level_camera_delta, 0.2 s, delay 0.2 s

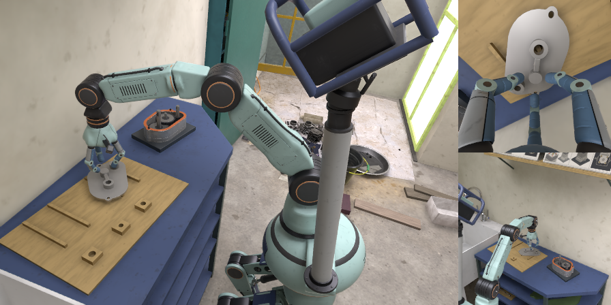R -320 672 807, -1 100 1, -100 -1 -8, 41, tips 0 -28 146, 25 14 147, -25 14 146. Base. Camera 1607, 7 59 81, 99 -11 0

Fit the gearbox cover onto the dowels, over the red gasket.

R498526500500500500501t500500500i500500500m500500500 B500500500
